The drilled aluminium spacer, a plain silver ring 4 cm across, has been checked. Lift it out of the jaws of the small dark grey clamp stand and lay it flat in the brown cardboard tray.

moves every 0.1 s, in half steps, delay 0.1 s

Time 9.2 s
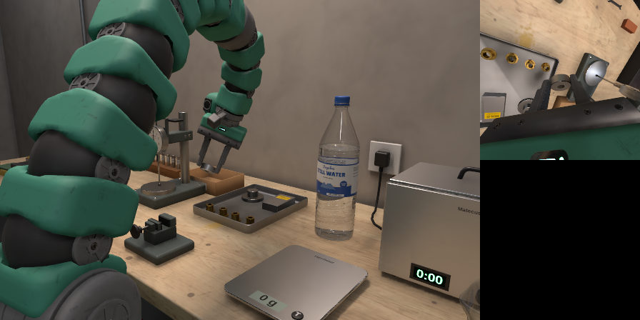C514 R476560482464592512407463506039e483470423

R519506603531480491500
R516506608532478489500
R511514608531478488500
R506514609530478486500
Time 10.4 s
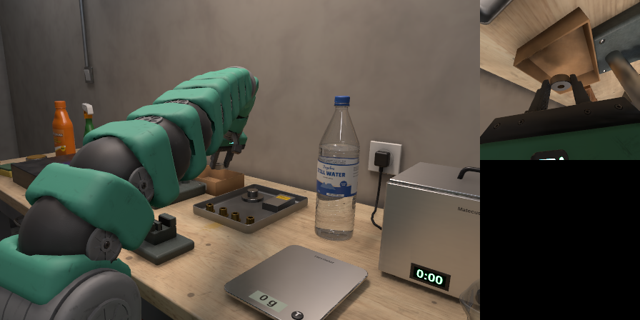C514 R479575538472587541417499445039e490511451

hold
hold
hold
R498512499
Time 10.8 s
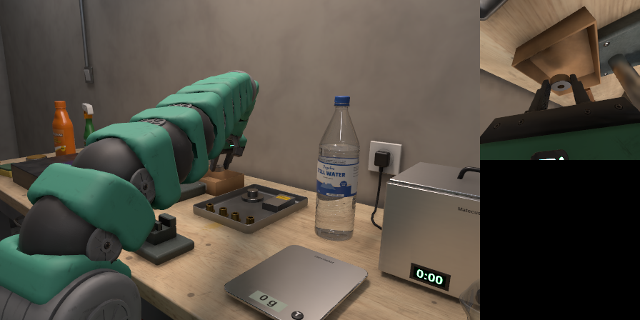C514 R479576538472587541417499444039e490512451

R498524499
R498534499
R499534497
R499530497
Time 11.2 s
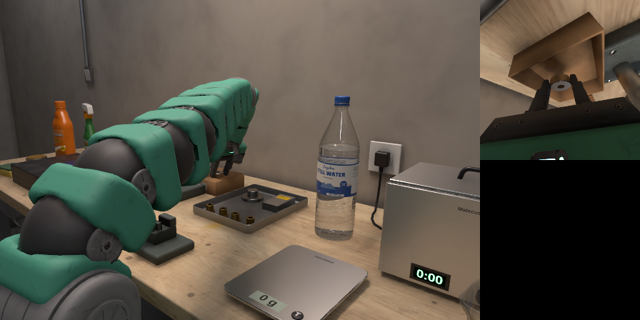C514 R479584538471587541417499444039e490516452

R499522497
R500514500
R500508500
R500502500
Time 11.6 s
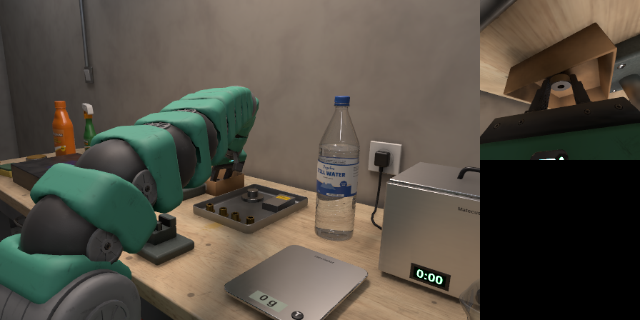C514 R479589538471587541417499444039e491519452

R498502499501500498500
hold
hold
R500498500500500500500
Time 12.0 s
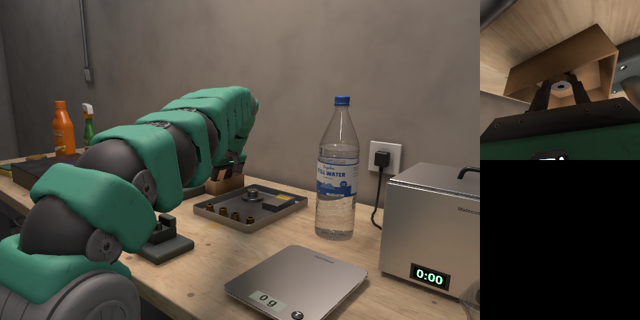C514 R479589538472586542417500444039e491519452

hold
hold
R498498499
hold
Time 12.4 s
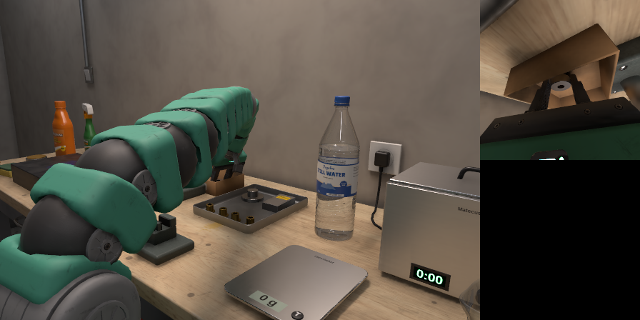C514 R479589538472586542417500444039e491519452

hold
hold
hold
hold
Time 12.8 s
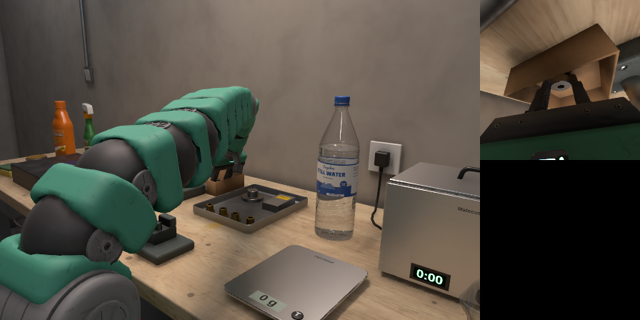C514 R479589538472586542417500444039e491519452

R500498500500500500515
hold
hold
hold
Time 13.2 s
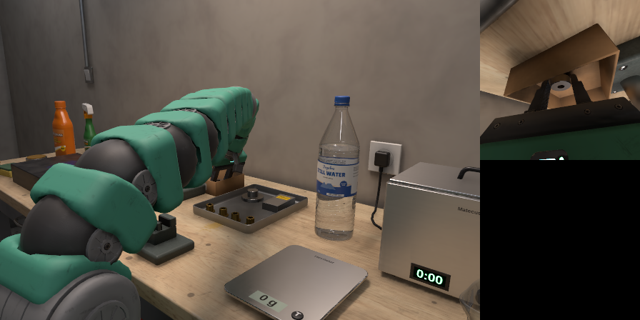C514 R479589538472586542417500444054e491519452

hold
R498494499
R499488497
R500474496
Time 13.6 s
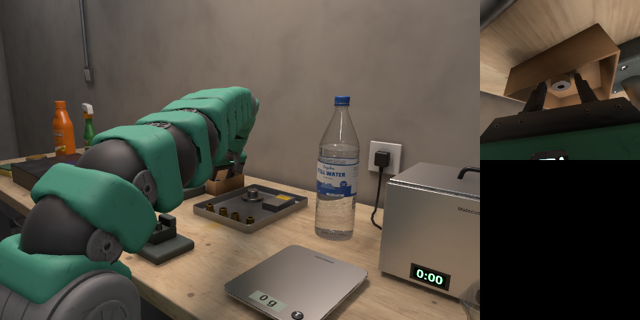C514 R479588538472586542417500444054e491518452

R505456489
R513440480
R522430469
R528422458
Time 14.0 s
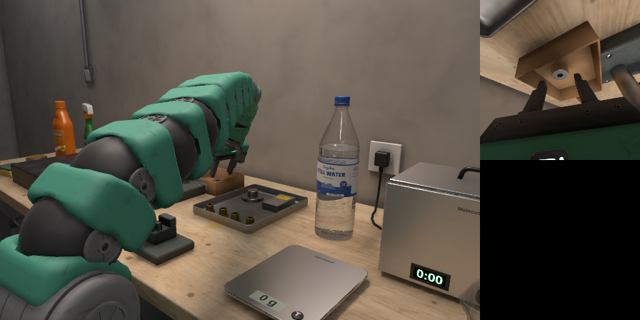C514 R481578535472586542417500444054e491511449

R529428457
R523444462
R515468476
hold
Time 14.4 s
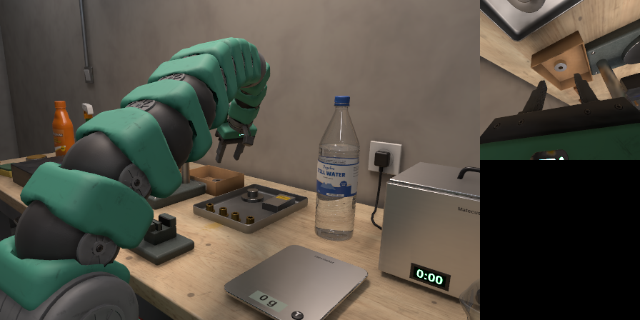C514 R487565527472586542417500444054e493496442

hold
R498500499498500499500
hold
hold
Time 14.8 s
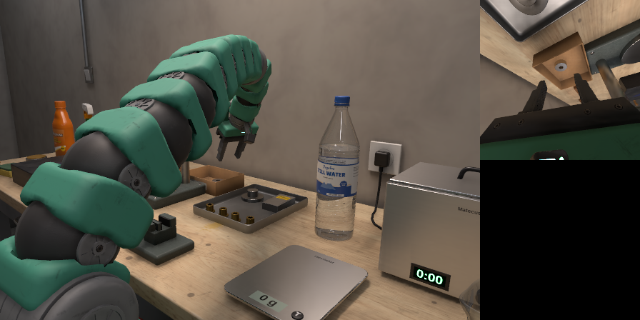C514 R487564526472587541417500444054e493494441

hold
hold
hold
hold
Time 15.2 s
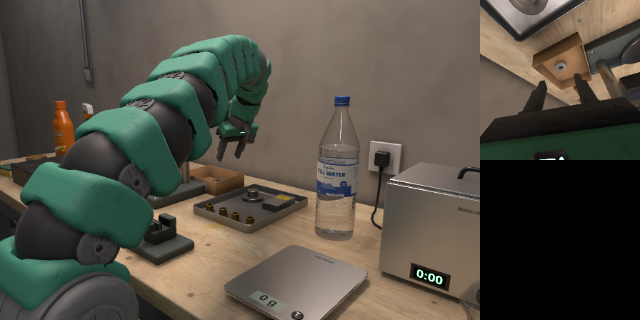C514 R487564526472587541417500444054e493494441

hold
hold
hold
hold
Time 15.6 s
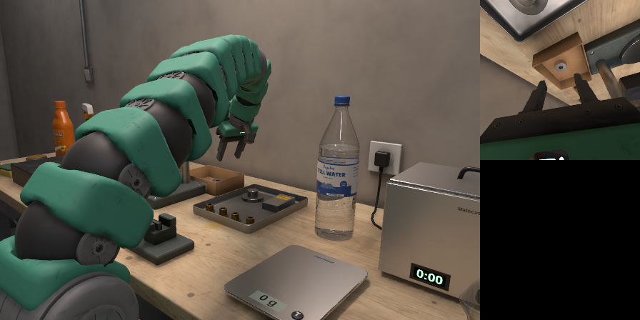C514 R487564526472587541417500444054e493494441

hold
hold
hold
hold
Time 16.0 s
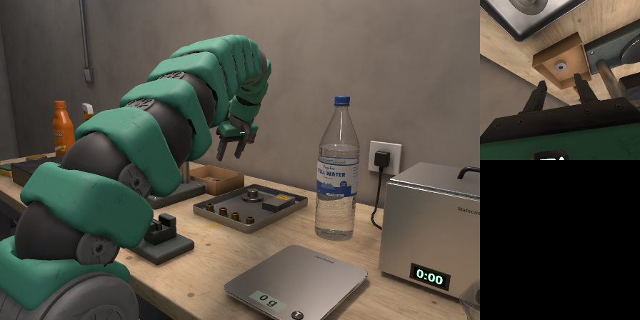C514 R487564526472587541417500444054e493494441

hold
hold
hold
hold
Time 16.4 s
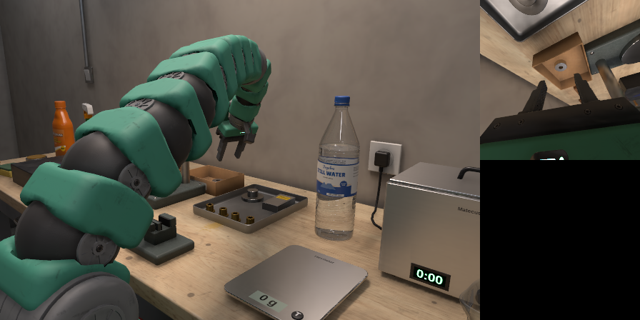C514 R487564526472587541417500444054e493494441

done
